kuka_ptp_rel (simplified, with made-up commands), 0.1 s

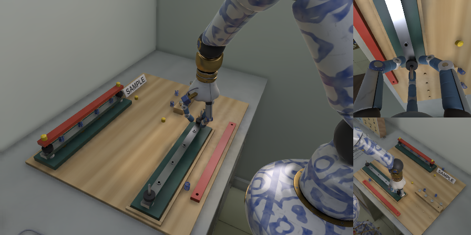R joints -17 33 -46 117 35 44 -7, 437 -141 68, 0 0 -100, 72 -69 0, 34, tips 0 -25 147, 22 12 146, -22 13 146. Torso joints 544. Base. Camera 246 485 564, 32 -73 -61, -89 -44 6

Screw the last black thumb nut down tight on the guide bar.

PTP_REL {A1 -0.75, A2 0.34, A3 -1.00, A4 0.05, A5 0.79, A6 0.32, A7 2.11}
GRIP(25.2)
